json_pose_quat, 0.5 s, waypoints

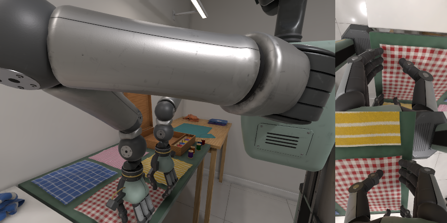R 393 38 28, -1 1 -100, -100 -2 1, 35, tips 0 -28 145, 23 25 147, 0 25 147, -23 25 147. L 387 220 30, -1 0 -100, 100 2 -1, 36, tips 0 28 145, 23 -26 147, 0 -26 147, -23 -26 147. Base. Camera 114 557 437, 45 -88 -16, -88 -47 5
{"right": {"position": [0.393, 0.038, 0.028], "rotation": [0.003, 0.713, -0.701, -0.006], "gripper": 0.035, "thumb": [0.000, -0.028, 0.145], "index": [0.023, 0.025, 0.147], "middle": [0.000, 0.025, 0.147], "ring": [-0.023, 0.025, 0.147]}, "left": {"position": [0.387, 0.220, 0.030], "rotation": [0.005, -0.702, -0.713, 0.005], "gripper": 0.036, "thumb": [0.000, 0.028, 0.145], "index": [0.023, -0.026, 0.147], "middle": [0.000, -0.026, 0.147], "ring": [-0.023, -0.026, 0.147]}, "base": [0.000, 0.000, 0.000]}

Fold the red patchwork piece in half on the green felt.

{"right": {"position": [0.393, 0.037, 0.014], "rotation": [0.006, 0.713, -0.701, -0.009], "gripper": 0.036, "index": [0.023, 0.025, 0.146], "middle": [0.000, 0.025, 0.146], "ring": [-0.023, 0.025, 0.146]}, "left": {"position": [0.387, 0.220, 0.015], "rotation": [0.008, -0.700, -0.714, 0.010], "thumb": [0.000, 0.027, 0.145]}}
